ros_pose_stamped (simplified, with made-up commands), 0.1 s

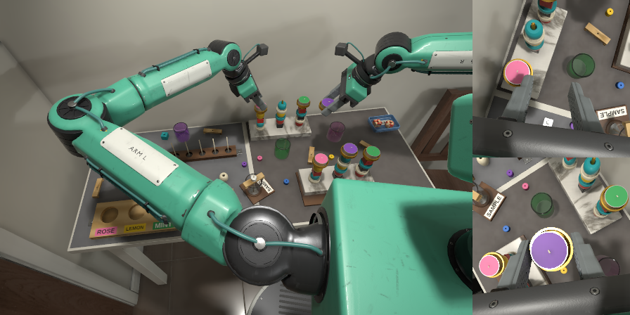R 545 100 242, 6 49 -87, 99 -13 -1, 46. L 580 298 210, 19 -46 -87, -92 -39 0, 41. Base. Camera -59 250 788, 57 13 -81, 15 -99 -4
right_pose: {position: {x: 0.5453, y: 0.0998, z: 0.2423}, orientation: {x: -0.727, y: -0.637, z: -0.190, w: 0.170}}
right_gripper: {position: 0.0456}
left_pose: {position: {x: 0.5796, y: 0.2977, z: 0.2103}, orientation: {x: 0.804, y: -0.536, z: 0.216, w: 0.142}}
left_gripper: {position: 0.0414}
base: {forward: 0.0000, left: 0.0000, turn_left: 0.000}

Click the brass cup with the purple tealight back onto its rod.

right_pose: {position: {x: 0.5830, y: 0.1319, z: 0.2231}, orientation: {x: -0.727, y: -0.637, z: -0.194, w: 0.169}}
right_gripper: {position: 0.0326}
left_pose: {position: {x: 0.5795, y: 0.2973, z: 0.2087}, orientation: {x: 0.804, y: -0.536, z: 0.215, w: 0.142}}
base: {forward: 0.0000, left: -0.0001, turn_left: 0.000}
